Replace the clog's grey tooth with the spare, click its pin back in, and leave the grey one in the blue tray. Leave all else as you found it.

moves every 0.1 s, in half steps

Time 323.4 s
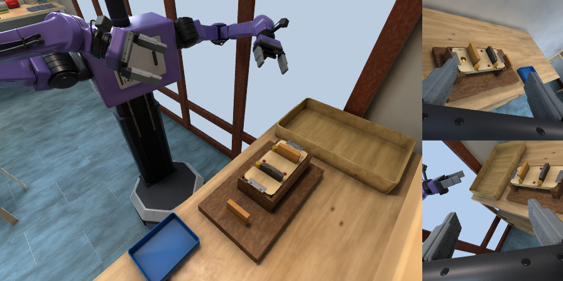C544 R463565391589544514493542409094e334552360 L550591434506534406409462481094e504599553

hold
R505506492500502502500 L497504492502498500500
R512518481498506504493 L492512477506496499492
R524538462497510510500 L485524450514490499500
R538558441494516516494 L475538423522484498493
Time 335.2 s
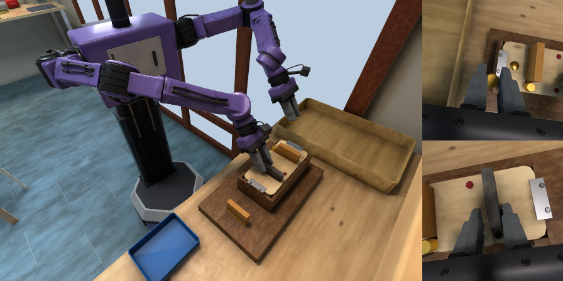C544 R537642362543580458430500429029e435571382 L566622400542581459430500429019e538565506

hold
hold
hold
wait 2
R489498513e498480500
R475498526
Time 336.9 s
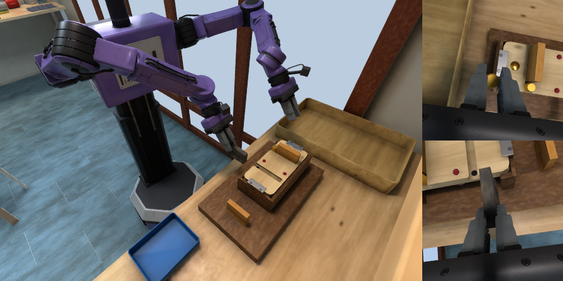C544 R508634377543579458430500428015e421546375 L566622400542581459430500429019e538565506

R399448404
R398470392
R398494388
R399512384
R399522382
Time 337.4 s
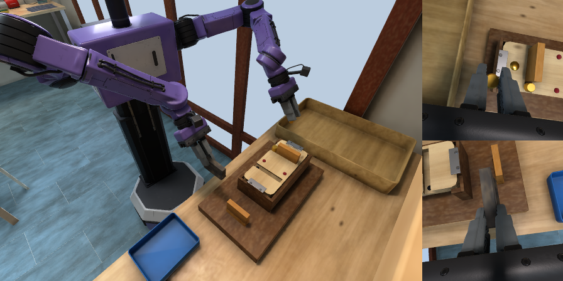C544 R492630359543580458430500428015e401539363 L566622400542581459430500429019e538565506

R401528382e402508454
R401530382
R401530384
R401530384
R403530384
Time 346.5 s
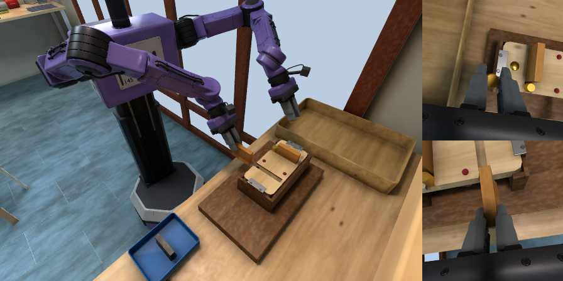C544 R515638381544578456429500429015e426550378 L567622400542581459430500429019e538565506

R517512510
hold
hold
hold
hold
R507500491
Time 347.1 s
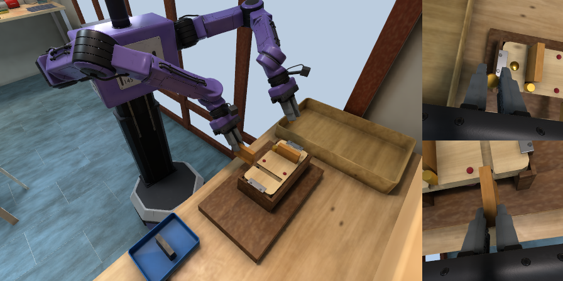C544 R518640382545578456430500429015e428552379 L566622400542581459430500429019e538565506

R514500481
R523500472
R529500467
R542500456
R556498445
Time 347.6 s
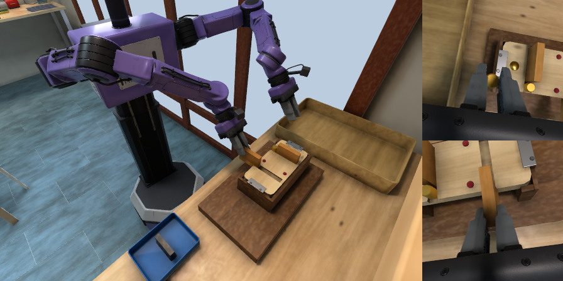C544 R523640376544578456429500429015e429555379 L566622400542581459430500429019e538565506

R565500434
R569498430
R562498438
R551498447
R540498462
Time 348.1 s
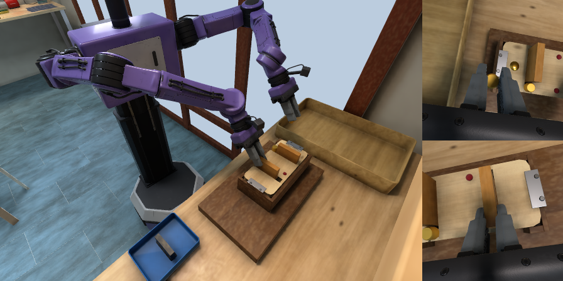C544 R535640365544578456430500429015e433565380 L567622400542581459430500429019e538565506

R529498471
R518500482
hold
hold
R502498496
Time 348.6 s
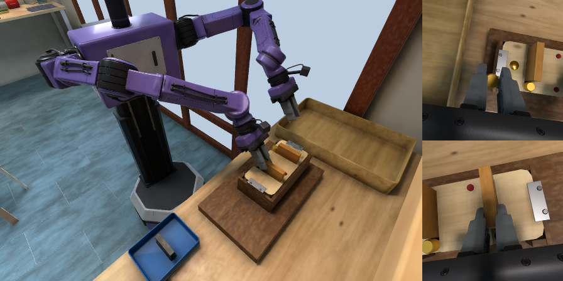C544 R537640362545578456430500429015e434569381 L566622400542581459430500429019e538565506

hold
hold
R502500500498500500519
R500498502498500500523
R495488510
R485470513500500500508
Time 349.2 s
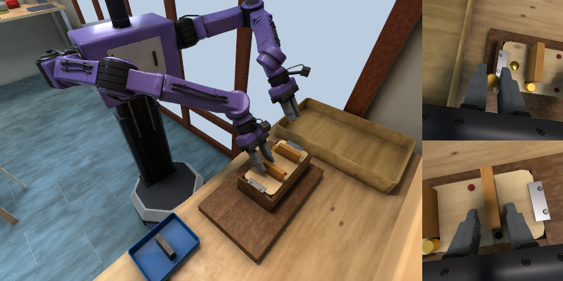C544 R537639362544578455430499429046e434568382 L567622400542581459430500429019e538565506

R469444511
R449426503500500500506e459416470 L496498500
R428430473e438410454 L489500491
R411444441500500500506 L476504482
R400462414 L455508464
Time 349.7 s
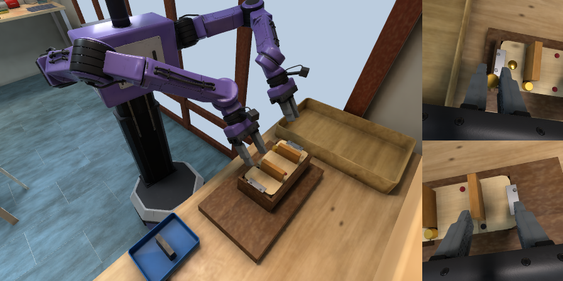C544 R527628359545577455430499429058e426555375 L565622399542581459430500429019e538564505

R395472399502500500505 L435512447
R394478393 L416516432
R394478391502500500505 L405518422
R398478396 L397520418e496492401
R405480404 L395522418
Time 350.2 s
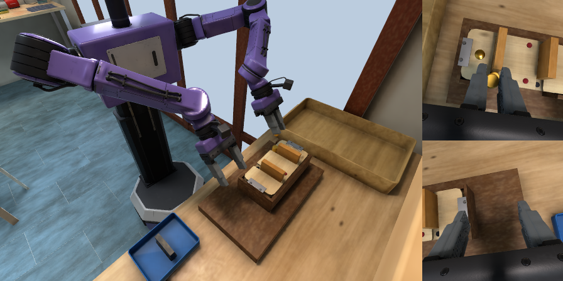C544 R507623339545577456430500429068e407547362 L549625386543581459430501428019e539561491

R421484422500500502500 L396522416
R442488440 L397524418498500500500
R463492464 L417532420
R482498482500500500503 L443540426
L476544441
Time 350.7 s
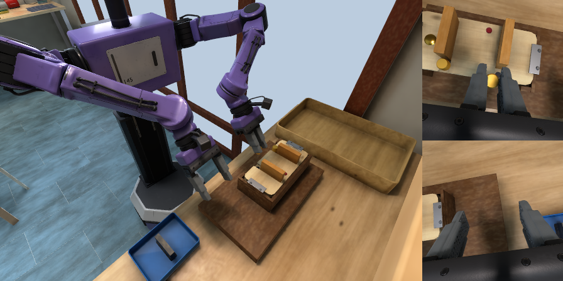C544 R498621330545578456430500428071e396546357 L533631370543580459430500428019e535562471

R498500498 L496540457
L506526476
hold
L502504496
hold
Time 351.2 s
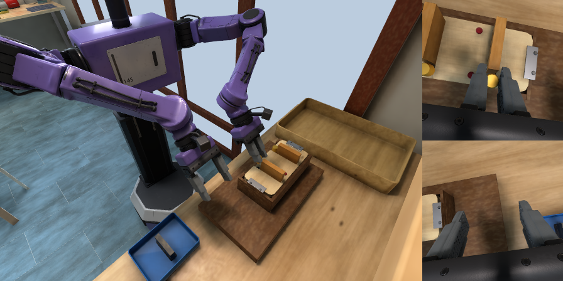C544 R498621329545578456430500428071e396546357 L533636366543580458430500428019e533565465

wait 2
L502500500
L502502498
L502506498
L502512498
L502516498
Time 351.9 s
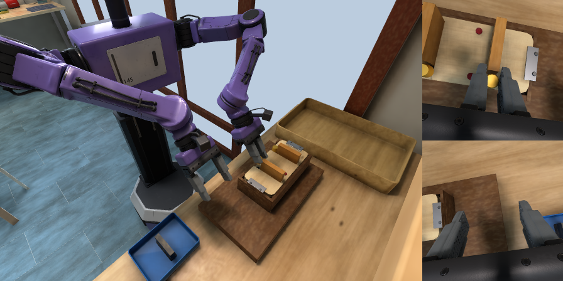C544 R498621329545578456430500428071e396546357 L534636366543580458430500428019e533565465

L502518498
L500518498
L500516500
L500516500
L500516500
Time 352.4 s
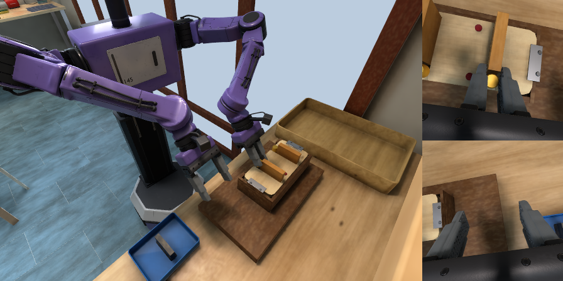C544 R498621329545578456430500428071e396546357 L534640365543580458430500428019e533567464

L500516500
L500518502
L500518502
L500520500
hold
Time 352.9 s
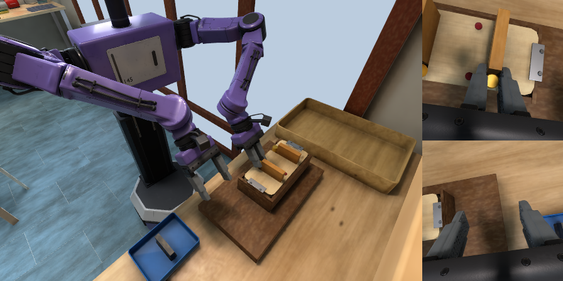C544 R497621330545577456430500428071e396546357 L534641365543580458430500428019e533568464

hold
L502506500
L502498500
hold
hold
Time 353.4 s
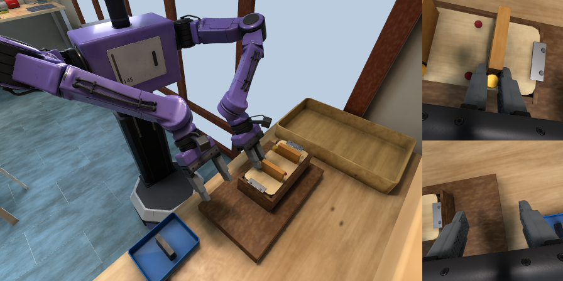C544 R498622329545578456430500428071e396546357 L534642365542580458430500429019e533568464

hold
hold
hold
L500498500500500500515
hold
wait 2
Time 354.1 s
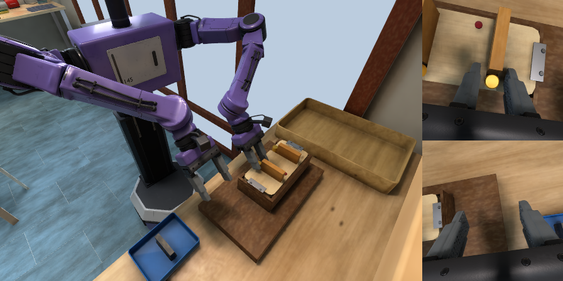C544 R498621329545578456430500428071e396546357 L534642365542580458430500428034e533568464

L498498502500500500504
L495488506
L493476509500500500508
L488454519
L485436529500500500511
